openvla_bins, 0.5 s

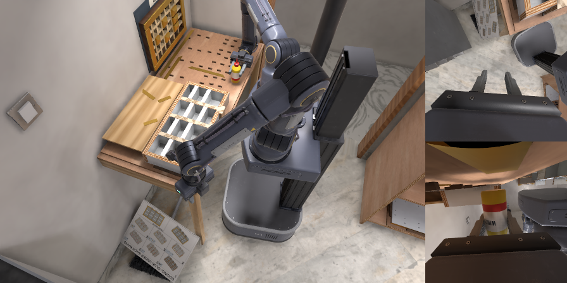R 114 -342 1408, -37 82 -44, 93 30 -22, 43. L -49 166 889, 2 56 83, 72 -58 37, 40. Base. Camera 1879, -2 -56 -83

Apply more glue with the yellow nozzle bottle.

126 115 108 134 124 120 83 128 128 128 128 128 128 92 128 128 128
